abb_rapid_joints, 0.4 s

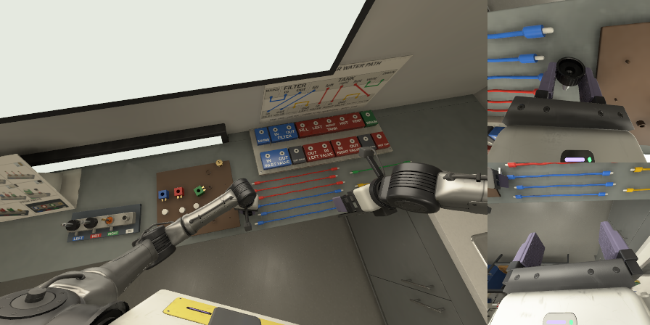R joints -46 139 18 135 84 -38 45, 370 -269 331, 7 5 -100, 52 -85 -1, 94. L joints 9 10 -47 94 28 -94 -126, 317 14 26, -20 -16 -97, -13 98 -14, 40. Torso joints 613. Base. Head 12 69. Camera 215 12 836, 36 8 -93, 21 -98 0
T_ROB_R: MoveAbsJ [-46.1,138.5,18.2,135.1,84.1,-37.5,45.5], vmax, fine, tool0;
T_ROB_R: g_MoveTo 94.0;
T_ROB_L: MoveAbsJ [9.5,9.9,-46.9,93.7,28.4,-93.7,-125.8], vmax, fine, tool0;
T_ROB_L: g_MoveTo 39.9;
Set_torso [612.8];
Set_base [0.0,0.0,0.0];
Set_head [12.1,68.7];

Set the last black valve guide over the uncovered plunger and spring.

T_ROB_R: MoveAbsJ [-46.3,138.5,18.3,135.1,84.0,-37.5,45.6], vmax, fine, tool0;
T_ROB_L: MoveAbsJ [8.7,10.7,-45.8,99.0,27.8,-97.3,-124.9], vmax, fine, tool0;
T_ROB_L: g_MoveTo 29.8;
